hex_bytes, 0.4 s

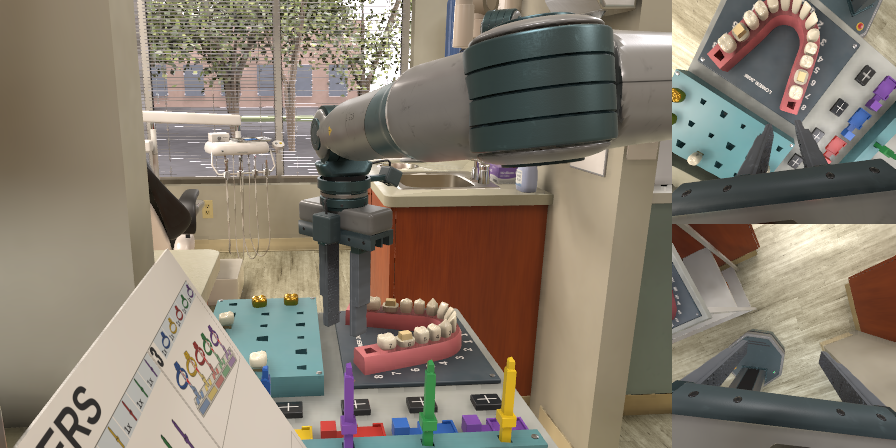R 345 146 1241, 0 100 0, 44 0 90, 128. L 12 320 731, 1 100 1, 73 0 -68, 39. Base. Camera 374, 0 24 97, 100 0 0

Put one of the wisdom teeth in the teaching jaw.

8008008008008008000006106AA7FF7FD7E5472B2E800800800
